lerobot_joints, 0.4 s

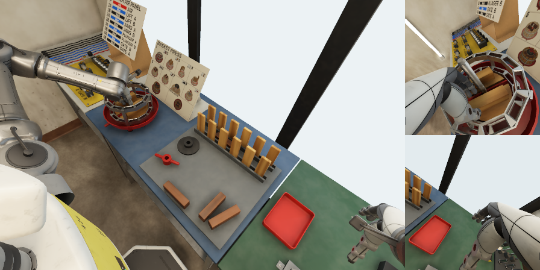R joints 69 95 -53 112 -96 67 -141, 558 -359 305, 0 0 -100, 100 0 0, 104, tips 9 -10 133, 25 112 135, 7 113 135, -11 113 131. L joints 60 103 -84 123 64 -78 143, 477 595 130, 13 -13 -98, 13 -98 15, 35, tips 14 -25 134, 25 -76 136, 7 -77 135, -11 -43 70. Torso joints 748. Base. Camera 211 -175 782, 47 44 -77, 71 -70 3
{"right_j1.pos": 68.7, "right_j2.pos": 94.8, "right_j3.pos": -53.2, "right_j4.pos": 111.8, "right_j5.pos": -96.3, "right_j6.pos": 67.0, "right_j7.pos": -140.8, "right_grip.pos": 100, "right_thumb_x.pos": 8.8, "right_thumb_y.pos": -10.0, "right_thumb_z.pos": 133.1, "right_index_x.pos": 24.9, "right_index_y.pos": 112.3, "right_index_z.pos": 134.9, "right_middle_x.pos": 6.5, "right_middle_y.pos": 112.7, "right_middle_z.pos": 135.3, "right_ring_x.pos": -11.4, "right_ring_y.pos": 113.1, "right_ring_z.pos": 131.3, "left_j1.pos": 60.5, "left_j2.pos": 102.6, "left_j3.pos": -84.3, "left_j4.pos": 123.2, "left_j5.pos": 64.3, "left_j6.pos": -78.4, "left_j7.pos": 143.2, "left_grip.pos": 34, "left_thumb_x.pos": 14.3, "left_thumb_y.pos": -24.9, "left_thumb_z.pos": 134.1, "left_index_x.pos": 25.4, "left_index_y.pos": -76.2, "left_index_z.pos": 135.7, "left_middle_x.pos": 7.0, "left_middle_y.pos": -76.6, "left_middle_z.pos": 135.3, "left_ring_x.pos": -11.1, "left_ring_y.pos": -43.4, "left_ring_z.pos": 70.4, "t1.pos": 747.9, "forward.pos": 0.0, "left.pos": 0.0, "turn_left.pos": 0.0}

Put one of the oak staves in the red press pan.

{"right_j1.pos": 68.7, "right_j2.pos": 94.7, "right_j3.pos": -53.2, "right_j4.pos": 111.7, "right_j5.pos": -96.4, "right_j6.pos": 67.0, "right_j7.pos": -140.8, "right_grip.pos": 100, "right_thumb_x.pos": 8.8, "right_thumb_y.pos": -9.9, "right_thumb_z.pos": 133.1, "right_index_x.pos": 24.9, "right_index_y.pos": 112.2, "right_index_z.pos": 134.9, "right_middle_x.pos": 6.5, "right_middle_y.pos": 112.7, "right_middle_z.pos": 135.4, "right_ring_x.pos": -11.4, "right_ring_y.pos": 113.0, "right_ring_z.pos": 131.4, "left_j1.pos": 67.9, "left_j2.pos": 107.2, "left_j3.pos": -76.2, "left_j4.pos": 123.9, "left_j5.pos": 74.8, "left_j6.pos": -88.8, "left_j7.pos": 135.2, "left_grip.pos": 34, "left_thumb_x.pos": 14.7, "left_thumb_y.pos": -25.0, "left_thumb_z.pos": 134.1, "left_index_x.pos": 25.4, "left_index_y.pos": -76.1, "left_index_z.pos": 135.7, "left_middle_x.pos": 7.1, "left_middle_y.pos": -76.4, "left_middle_z.pos": 135.3, "left_ring_x.pos": -11.1, "left_ring_y.pos": -43.2, "left_ring_z.pos": 71.5, "t1.pos": 747.9, "forward.pos": 0.0, "left.pos": 0.0, "turn_left.pos": 0.0}
